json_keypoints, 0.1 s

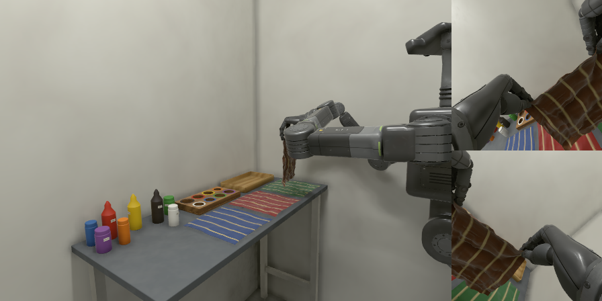R 633 -225 307, 46 20 -87, 79 35 50, 0, tips 15 47 124, 23 52 126, 4 50 127, -12 47 122, -27 49 109. L 579 -35 306, 50 7 -86, -86 -11 -50, 0, tips 12 -46 124, 22 -50 125, 7 -53 129, -12 -46 121, -27 -49 110. Base. Camera -100 1028 448, 70 -70 -16, -71 -70 -3
{"right": {"points": [578.2, -249.0, 411.0, 625.0, -228.3, 302.0, 640.9, -221.3, 312.0], "thumb": [15.1, 47.2, 124.0], "index": [23.4, 52.3, 126.3], "middle": [4.3, 50.1, 126.9], "ring": [-12.4, 46.5, 121.6], "little": [-27.4, 49.2, 109.3]}, "left": {"points": [519.1, -44.0, 410.1, 570.5, -36.6, 301.4, 587.6, -34.3, 311.5], "thumb": [12.2, -46.3, 124.3], "index": [22.0, -49.7, 125.5], "middle": [6.7, -53.3, 128.8], "ring": [-12.1, -46.5, 121.2], "little": [-27.2, -49.1, 109.6]}, "base": [0.0, 0.0, 0.000]}

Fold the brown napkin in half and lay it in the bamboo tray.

{"right": {"points": [578.2, -249.1, 410.9, 625.0, -228.4, 301.8, 640.8, -221.5, 311.8], "thumb": [19.7, 79.3, 106.2], "index": [18.4, 30.5, 116.2], "middle": [5.0, 38.7, 120.4], "little": [-27.3, 49.2, 109.3]}, "left": {"points": [519.5, -43.9, 410.2, 570.0, -36.6, 301.2, 587.2, -34.1, 311.1], "thumb": [19.8, -80.7, 106.3], "index": [18.4, -28.9, 115.7], "middle": [4.6, -37.1, 120.4], "little": [-27.1, -49.1, 109.6]}, "base": [0.1, 0.0, 0.000]}
